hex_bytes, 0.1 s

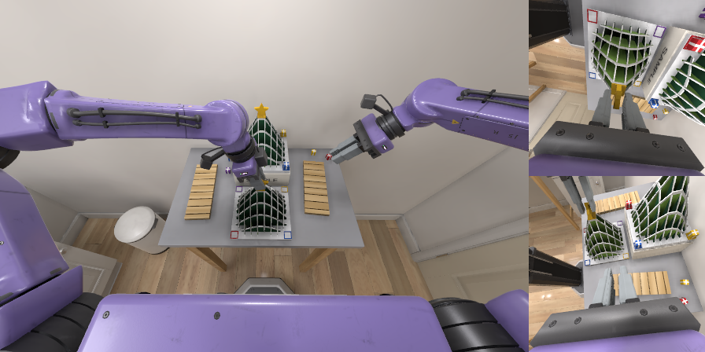R 203 371 334, -64 77 0, 0 0 100, 13. L -13 412 276, 29 96 0, 0 0 100, 22. Base. Head 0 54. Camera 1502, 0 81 58, 100 0 0

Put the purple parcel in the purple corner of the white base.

800800800800800800DB57CD807741800800800C33800800800800800
